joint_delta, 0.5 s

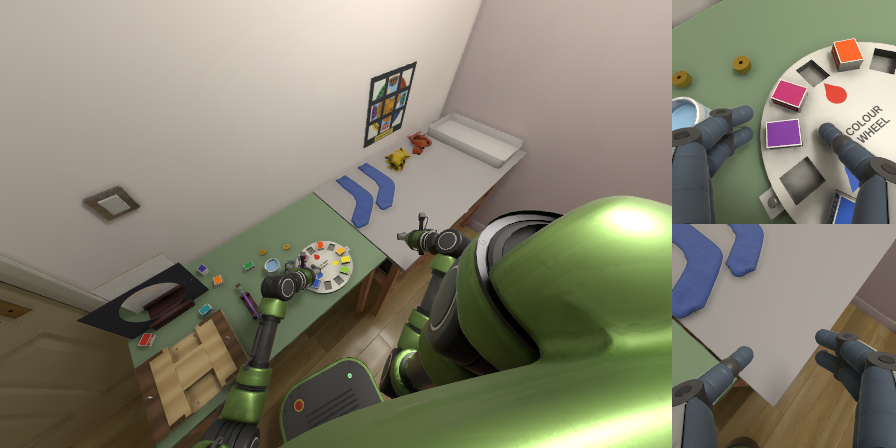R joints 54 -11 130 44 -94 61, 401 -499 942, 52 -48 -71, -51 -84 19, 60, tips 0 -39 145, 12 38 147, -12 38 147. L joints -34 0 98 29 -59 73, 524 -90 820, 69 -15 -70, -40 -90 -20, 63, tips 0 43 145, 12 -37 146, -12 -38 146. Torso joints 612. Base. Camera 99 -33 1611, 55 -27 -79, -43 -90 0

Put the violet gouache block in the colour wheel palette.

R501500501500499500499t500500500i500500500m500500500 L507496550476464542502t500501501i500500500m500500500 B500500500
